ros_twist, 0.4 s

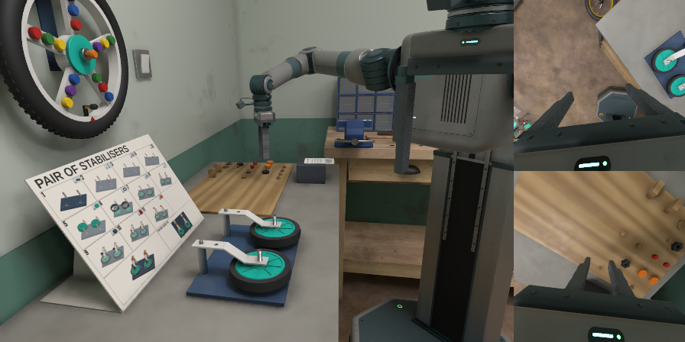R 315 -559 117, 0 0 -100, -34 -94 -1, 44. L 562 299 304, 0 0 -100, 26 -97 0, 128. Base. Camera 978 519 442, -48 -83 -29, -86 51 -4

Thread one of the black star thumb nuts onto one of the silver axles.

right_twist: {linear: {x: -0.098, y: -0.149, z: -0.074}, angular: {x: 0.00, y: -0.01, z: 0.17}}
right_gripper: {position: 0.044}
left_twist: {linear: {x: 0.000, y: 0.000, z: 0.000}, angular: {x: 0.00, y: 0.00, z: 0.00}}
left_gripper: {position: 0.128}
cmd_vel: {linear: {x: 0.000, y: 0.000}, angular: {z: 0.000}}
